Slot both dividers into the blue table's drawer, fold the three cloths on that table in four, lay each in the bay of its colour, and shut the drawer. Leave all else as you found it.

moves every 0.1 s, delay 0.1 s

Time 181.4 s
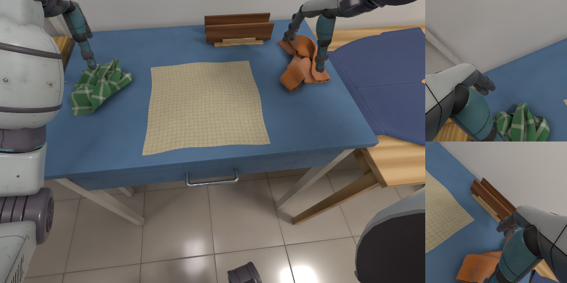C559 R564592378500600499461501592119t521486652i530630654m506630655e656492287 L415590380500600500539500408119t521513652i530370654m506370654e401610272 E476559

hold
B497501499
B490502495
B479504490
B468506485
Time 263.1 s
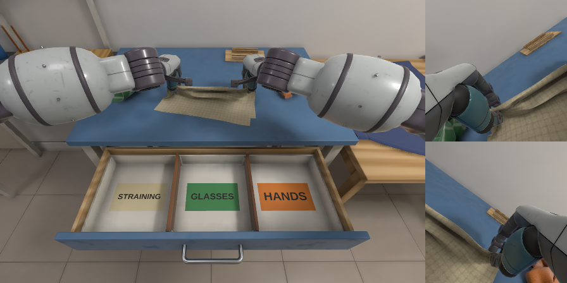C550 R534612405501594534496466594000t521549651i531565654m506563653e631569298 L469610406500594533494533406000t522452653i529432655m505434653e367560302 E500550

R500509519507500501500 L500509519507500500500
R500504510 L500504510
hold
hold
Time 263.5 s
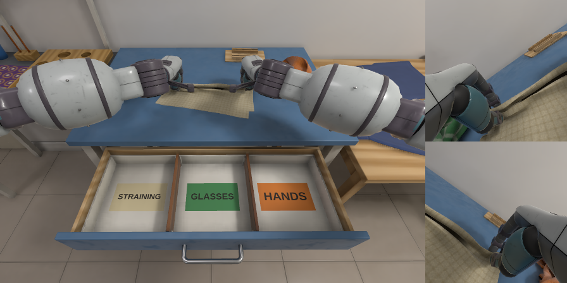C550 R534616414501591542496458591000t521549651i531565654m506563653e628573299 L469615415500591541494541409000t522452653i529432655m505434653e370564304 E500550

R500500500
hold
hold
R500500501
R500500501
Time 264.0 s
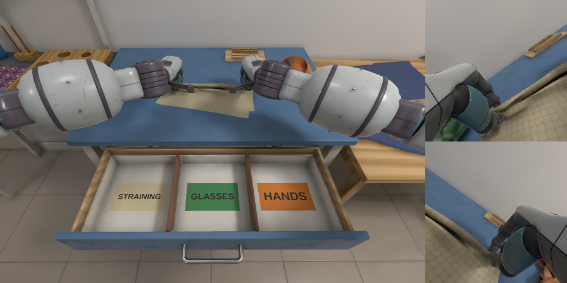C550 R534616414501591542496458591000t521549651i531565654m506563653e628573299 L469615415500591542494542409000t522452653i529432655m505434653e370564304 E500550

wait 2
Lm501503499
Rt502505498i499497498m500503500 Lt501491497i500506497m501498500
Rt501492501i499510501m500514502 Lt500506500i500493500m500488501
Rt501482502i499520501m500515501 Lt499517501i500483500m500481501
